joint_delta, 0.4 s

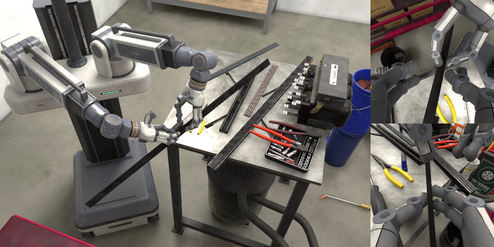R joints -36 79 62 65 -52 -8, 436 330 89, 2 90 -44, 97 10 24, 0, tips 0 -11 145, 12 6 146, -12 6 146. L joints 39 101 33 24 -104 -5, 441 367 149, 19 -35 -92, -87 -48 0, 35, tips 0 27 145, 12 -26 146, -12 -26 147. Torso joints 678. Camera 1232 178 1010, -67 16 -73, 25 97 -2

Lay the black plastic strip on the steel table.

R477575531302361668500t500523487i500482491m500484492 L533509504499479473499t500500500i500499500m500501500
